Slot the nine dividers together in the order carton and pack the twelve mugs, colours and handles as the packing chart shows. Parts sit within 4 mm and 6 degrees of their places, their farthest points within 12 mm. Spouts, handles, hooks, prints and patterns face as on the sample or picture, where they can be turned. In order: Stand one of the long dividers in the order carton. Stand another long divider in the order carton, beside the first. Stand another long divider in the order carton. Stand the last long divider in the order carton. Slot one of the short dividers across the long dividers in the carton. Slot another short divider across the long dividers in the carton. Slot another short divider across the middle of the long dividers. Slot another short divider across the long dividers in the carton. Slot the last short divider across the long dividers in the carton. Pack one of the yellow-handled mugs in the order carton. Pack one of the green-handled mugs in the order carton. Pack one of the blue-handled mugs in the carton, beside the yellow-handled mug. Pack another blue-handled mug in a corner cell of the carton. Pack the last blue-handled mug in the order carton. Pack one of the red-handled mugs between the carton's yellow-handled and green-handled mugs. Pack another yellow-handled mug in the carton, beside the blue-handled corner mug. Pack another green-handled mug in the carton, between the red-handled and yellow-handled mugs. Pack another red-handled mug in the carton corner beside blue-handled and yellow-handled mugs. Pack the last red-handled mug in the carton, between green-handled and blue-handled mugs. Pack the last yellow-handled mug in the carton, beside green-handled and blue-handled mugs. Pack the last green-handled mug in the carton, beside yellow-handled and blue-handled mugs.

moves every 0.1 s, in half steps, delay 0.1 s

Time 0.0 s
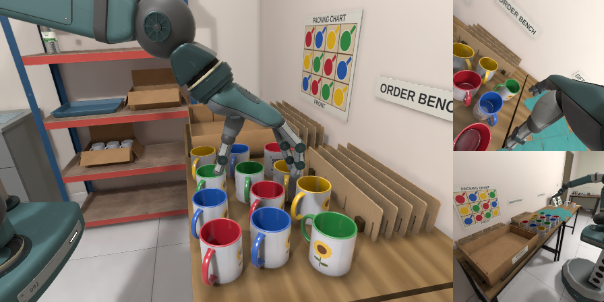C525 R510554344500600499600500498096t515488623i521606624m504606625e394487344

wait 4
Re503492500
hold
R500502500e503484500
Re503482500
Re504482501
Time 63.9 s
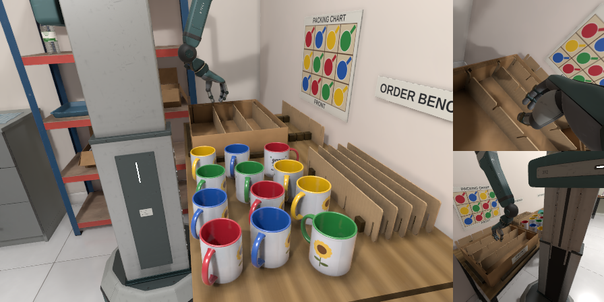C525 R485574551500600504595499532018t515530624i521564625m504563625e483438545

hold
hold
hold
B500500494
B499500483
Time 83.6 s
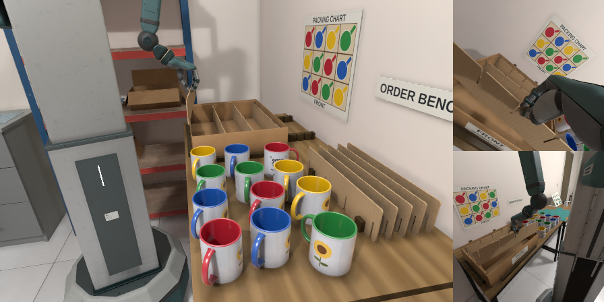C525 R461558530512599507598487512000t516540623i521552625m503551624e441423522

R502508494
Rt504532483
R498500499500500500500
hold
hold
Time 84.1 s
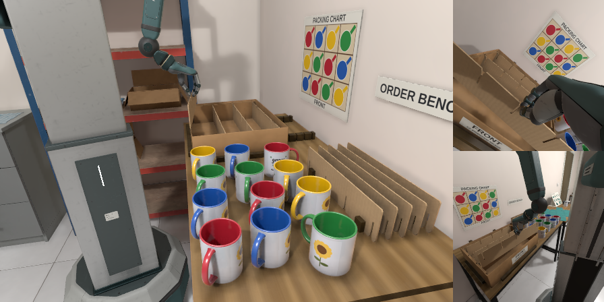C525 R462562528514599505598486513000t515540623i521552625m503551624e443427520

R500496503499498502500
R499492504497496500500
R500484507493490500500
R500480510490486500500
R500484510490488500500
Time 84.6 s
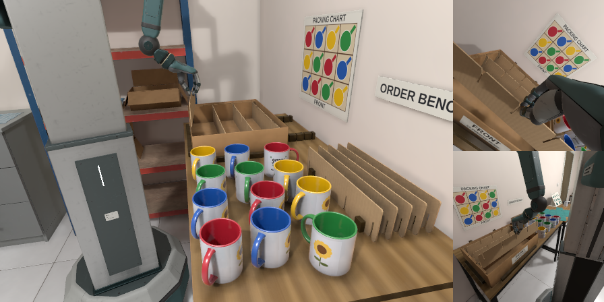C525 R462560529513599503598486517000t515540623i521552625m503551624e442425521

R500490507494492501500
hold
R500498500
hold
hold
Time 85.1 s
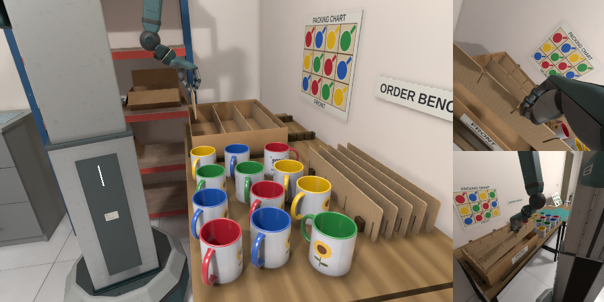C525 R462557530513599499596488524000t515540623i521552625m503551624e441421522

R494494511501498498500
R488490523504498498500
R478492543510498500500
R469494559513496502500
R473498550512496501500
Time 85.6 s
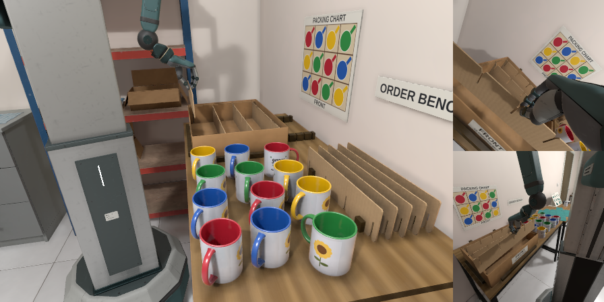C525 R457556538513599505596486525000t515540623i521552625m503551624e439421529

R483498533
R492500514504498501500
R496500505
hold
hold
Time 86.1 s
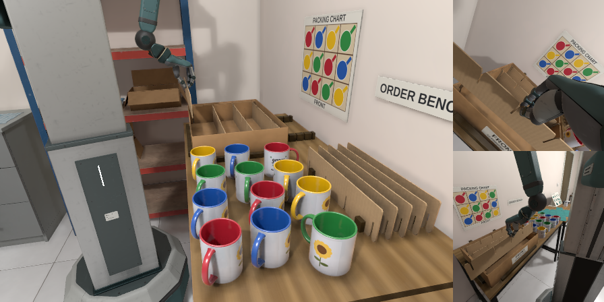C525 R455556543512599509596486526000t515540623i521552625m503551624e438421532

B499500499
R500500500500500500500 B490500496
B477500491
B468500489
B470500490
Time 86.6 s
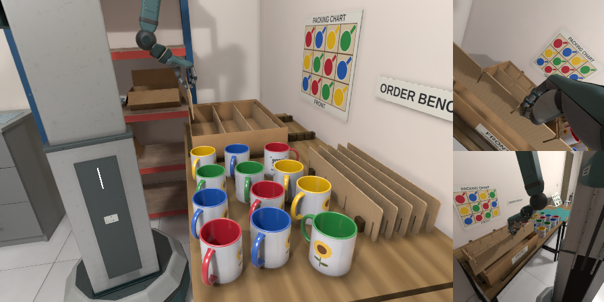C525 R458556536513599508596486524000t515540623i521552625m503551624e440421527

Rt503532483m502485490 B482500494
hold
hold
hold
hold
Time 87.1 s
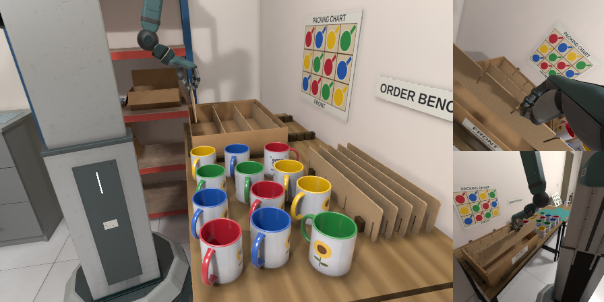C525 R461556529513599508596486523000t515540623i521552625m504551624e444421518

hold
hold
hold
hold
hold
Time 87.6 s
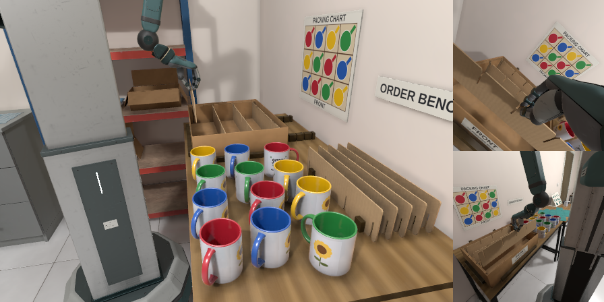C525 R462556528513599508596486522000t515540623i521552625m504551624e444421518

R501524498
R500544500
R501532498498498499500
R501510498
R498500499500500500500
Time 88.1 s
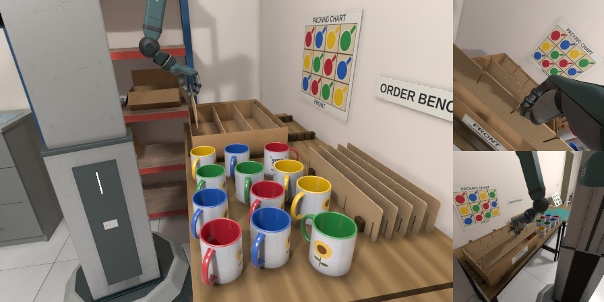C525 R462562528513599508596485523000t515540623i521552625m504551624e446428519

hold
R500502500
R499512502502500501500
R499520502502502501500
R499522502502502501500
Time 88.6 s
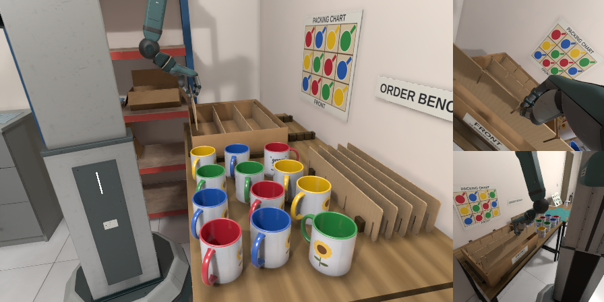C525 R462564528513599508596486522000t515540623i521552625m504551624e447430519

R499524502
R499528502
R500530500
R500524500
R502514501
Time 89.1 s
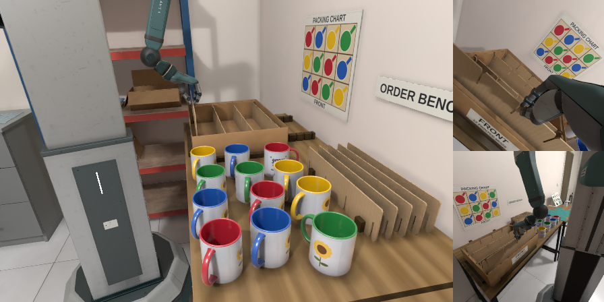C525 R462571528512599509597486522000t515540623i521552625m504551624e448436519

hold
R500500500
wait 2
R501502498
R501506498
R501510498
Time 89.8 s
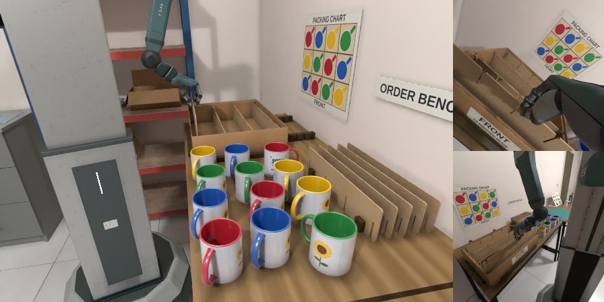C525 R462573528512599509597486522000t515540623i521552625m504551624e448439519

R500516500
R500528500
R500538500
R500544500
R500546500
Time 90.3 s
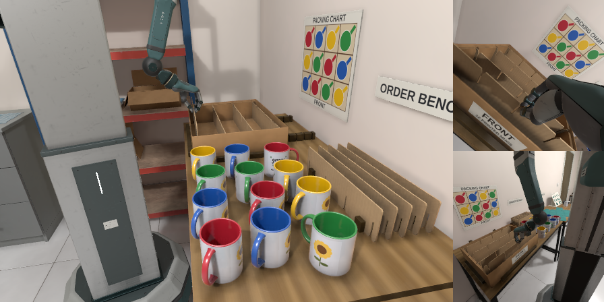C525 R462580528512599509597486522000t515540623i521552625m504551624e449445519

R500542500
R500534500
R498522499t503532483i498478488
R498512499
hold
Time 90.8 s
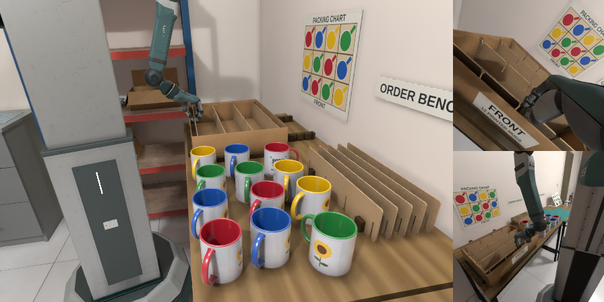C525 R462589528512599509597486522000t515540623i521552625m504551624e448455519

R500502500
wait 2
R503502500t501517493i500489495m501492495
Rt501500500i500499500m500499500
R503502500t500498500i500502500m500502500
Rt500496500i500504500m500504500
Ri499504500m500504500
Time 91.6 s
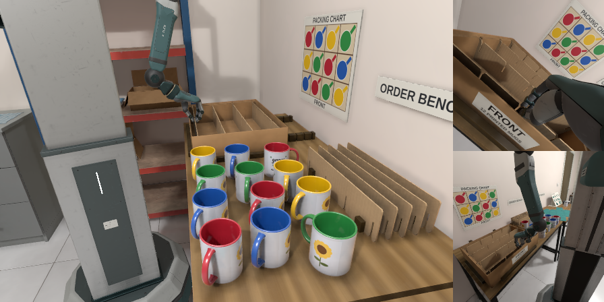C525 R462589528512599509597486522000t515538624i520553625m504552624e448455519

hold
Rt500498499
hold
hold
R497488500t500494500i500507500m500507500
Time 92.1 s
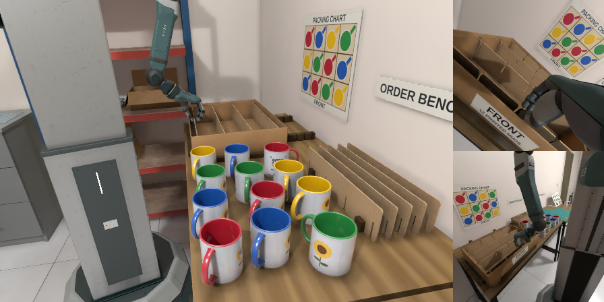C525 R463589528512599508597487522006t515535623i520557625m504556624e449455519

R496472502t500486500i501512500m500513500
R490466510502498501500t501485500
R480474520499494504500t501491501i501507500m500507501
R466490532496488509500t501497501
R460502540496484512500t500502501
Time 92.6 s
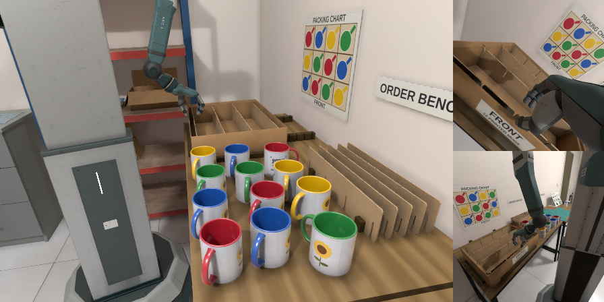C525 R458583532508599508596491527033t515521624i521569625m504569625e447448524

R471512529497490508500t500503500
R489518512
R498522503t500502500m501501500
R499522502
R499518502500500500500
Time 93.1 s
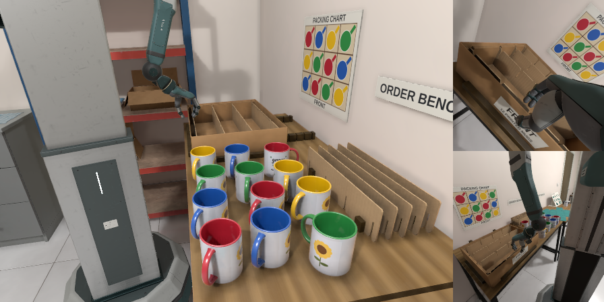C525 R454587536504600507595494531030t515524624i521569625m504569625e446450527

R500512500
R500502500
R498490499
R500478500m499501501
R499470502
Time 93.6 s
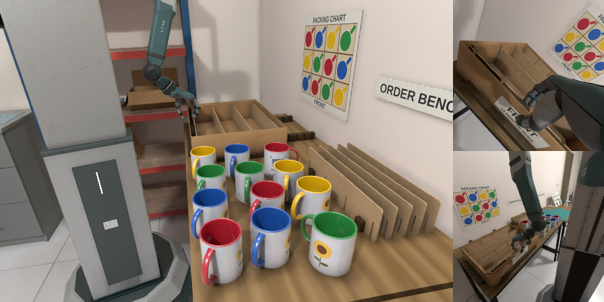C525 R454587536504600507595494531030t516525624i521569625m505570625e446451527

R499480502
hold
hold
hold
R503464500499500502500t500504500i500496500m500495500
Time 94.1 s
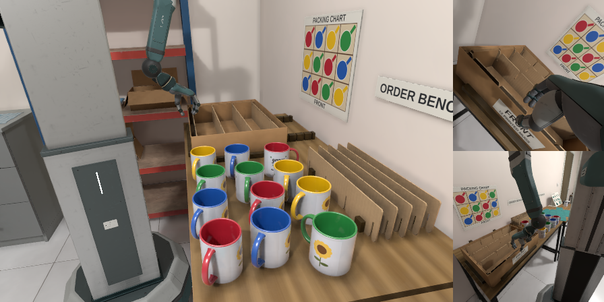C525 R454584536504600507595494531030t516525624i521569625m504570625e446447528

R503434500
R500450500t500504500i500496500m500494500
Ri500499500m500499500
Rt501514496i500491497m501495498
Rt500505499i500497499m500497499
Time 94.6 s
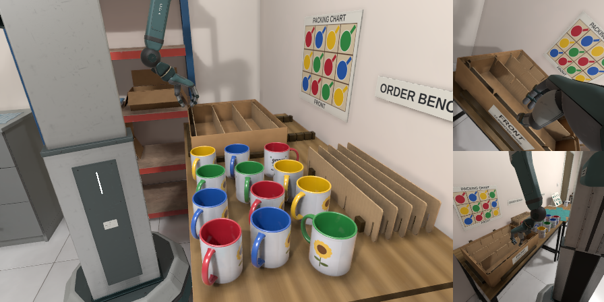C525 R454574536503600507595495531018t516531624i521563625m504564625e445437527

Rt501514496i500491498m500494498
Rt499498501i500502501m500500501 B494500494
Rt500508498i500495499m500498499 B483500484
Rt499490503i500506502m500504501 B471501472
R503500492m500503501 B460501460
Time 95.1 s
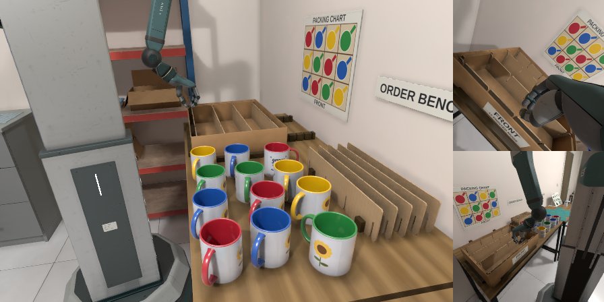C525 R457574530503600506596495529004t516540622i521558624m504560624e447437523

B451502452
B444503445
R501498498t500499500 B439503441
B436504440
B435504438
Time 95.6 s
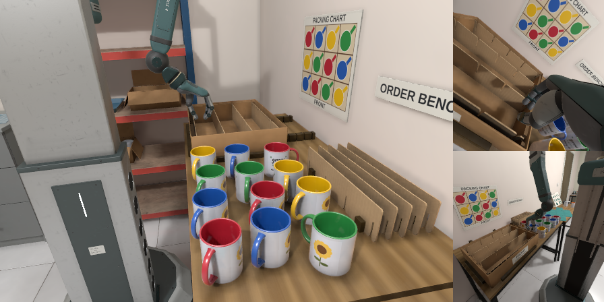C525 R475574483504600506599495509018t515530624i521563625m504563625e462437482

B437504441
B441503446
B447503451
B455502458
R499500502 B465502467
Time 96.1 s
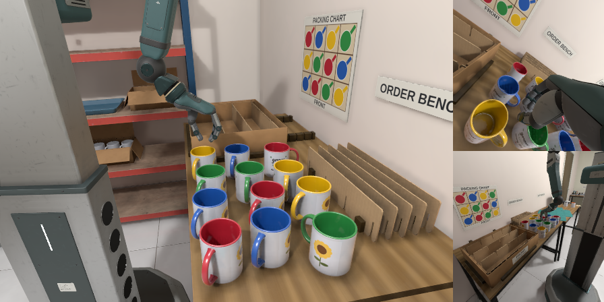C525 R482574430505600505599495488018t515531624i521563625m504563625e470437431

B476501478
R499500504 B488501490
B500501495
B512501488
B522500476
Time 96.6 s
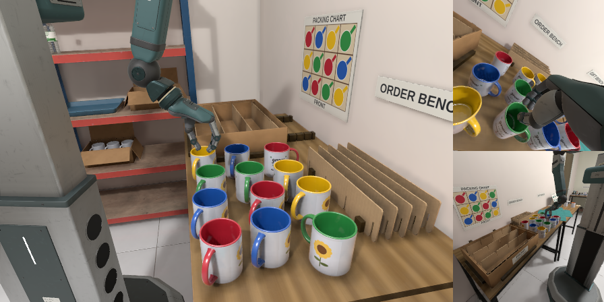C525 R482574418506600505598495481018t515531624i521563625m504563625e470437415

B532500462
B542499453
B550498444
B556497437
R500500500 B561496433
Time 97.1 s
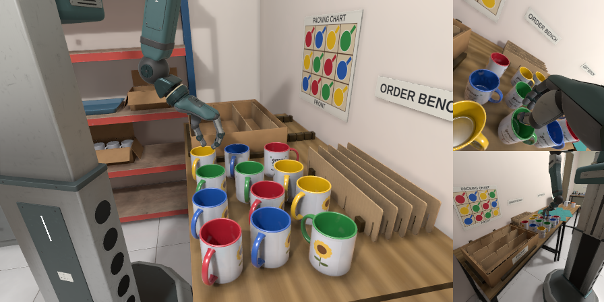C525 R486574424507600503593495464018t515531624i521563625m504563625e474437423

B565496430
B567495429
B566495429
B563496432
B559496438
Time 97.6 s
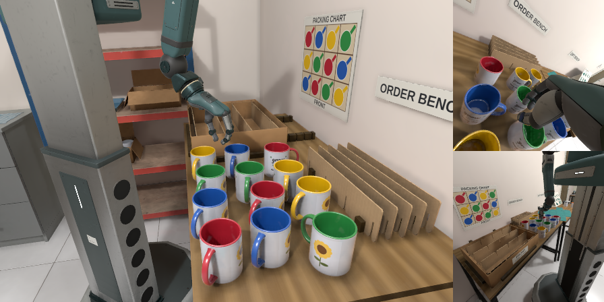C525 R494574431507600501582495443018t515531624i521563625m504563625e480437432

B554496443
B547497452
B538498463
B528498473
B518499483
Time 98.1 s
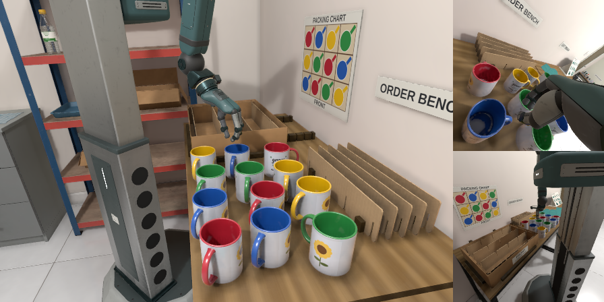C525 R501574435507600500569495428018t515531624i521563625m504563625e489437439

R498500499 B507499494
hold
hold
R500500500
hold
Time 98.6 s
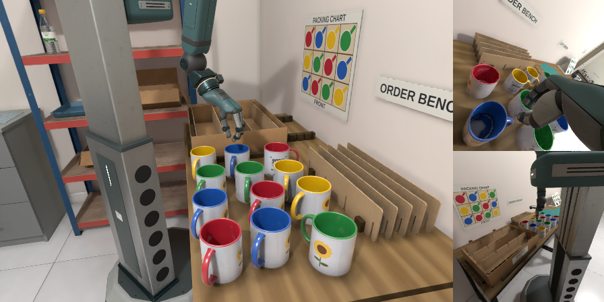C525 R502574436507600500569495427018t515531624i521563625m504563625e490437440

hold
hold
hold
R504500498499498502500
R514502495496494502500
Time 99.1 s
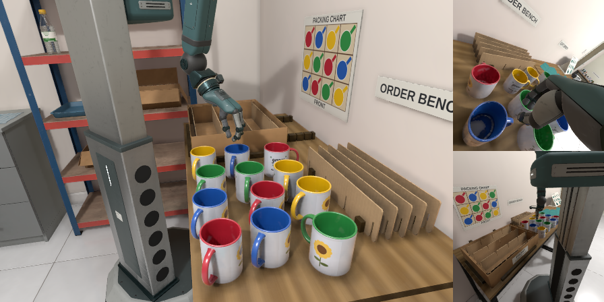C525 R502574435507600500569495428018t515531624i521563625m504563625e490437440

R529504484492486504500
R545506476488480506500
R559506471482474507500
R564508470481472509500
R567508470481472509500
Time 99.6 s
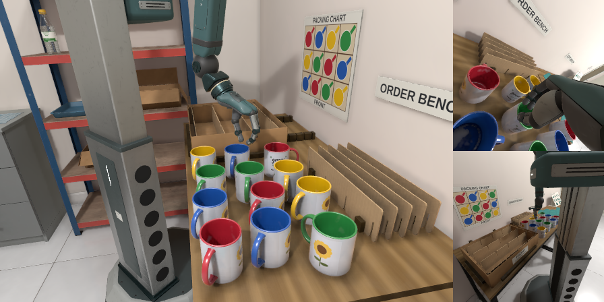C525 R513576429503599490581492442018t515531624i521563625m504563625e492438442

R569508471480472507500
R569508471480472507500
R570508472480472507500
R569508474480472507500
R568508476480472507500
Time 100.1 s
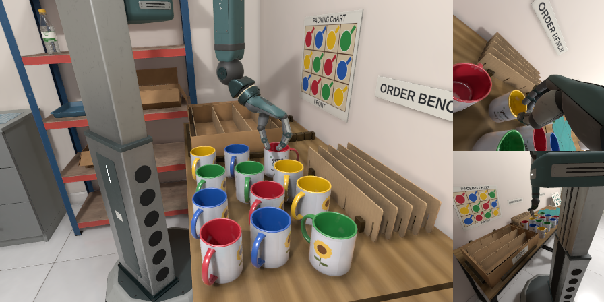C525 R531578421501596472594490467018t515531624i521563625m504563625e496441446

R569508477480474507500
R569508477478474506500
R571508478478474506500
R571510481478474506500
R571510481478474506500
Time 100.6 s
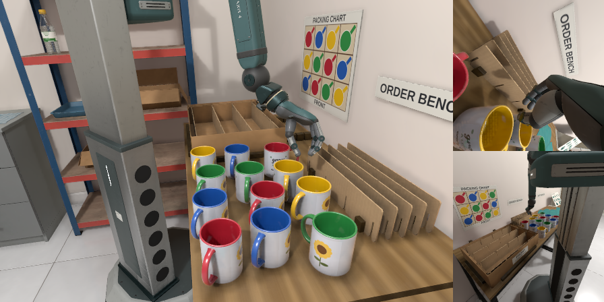C525 R551580414503588453600493493018t515531624i521563625m504563625e499449450

R571508481478476506500
R566508484478478506500
R557508487481480506500
R538504493488488503500
R520502497494494501500
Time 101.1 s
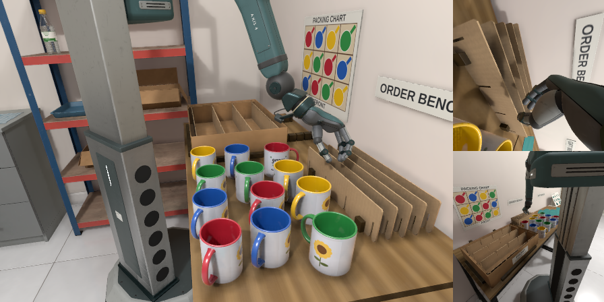C525 R569583408510578438599500515018t515531624i521563625m504563625e500461454

hold
R502500501
R502500501
hold
R499504502
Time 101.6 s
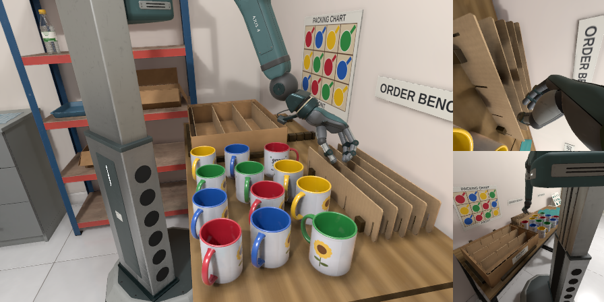C525 R570583408510577437599500516018t515531624i521563625m504563625e500462455

R499518502
R500534500
R500542500
R500540500
R502530501
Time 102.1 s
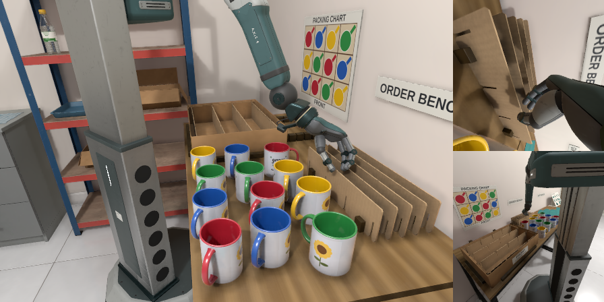C525 R570590408510577438599500516018t515531624i521563625m504563625e499469455

R500518503
R499508502
R500504500
hold
Rt500504500i500495500m500495500
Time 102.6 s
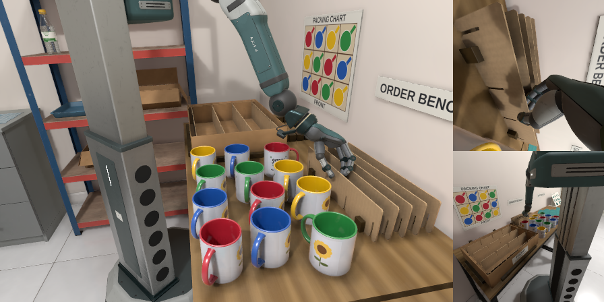C525 R570594408511577437599500516017t515531624i521563625m504562625e498475456

hold
Rt500504500i500495500m500495500
Rt500504500i500494500m500495500
Rt500504500i500495500m500495500
Rt500504500i500494500m500495500
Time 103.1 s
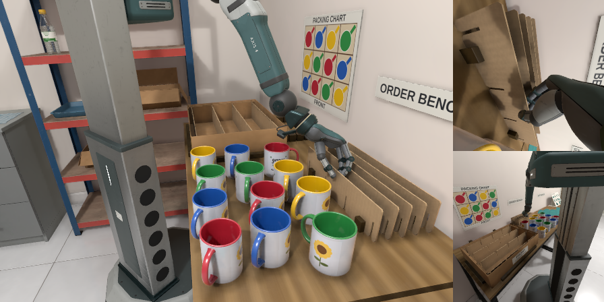C525 R570594408511577437599500516004t516536624i521556626m504555625e498475456

Rt500504500i500495500m500496500
Rt499500500i500498500m500499500
Rt501514495i499491496m501496498
Rt503527487i499483491m501491495
Rt505536480i498477487m501488493
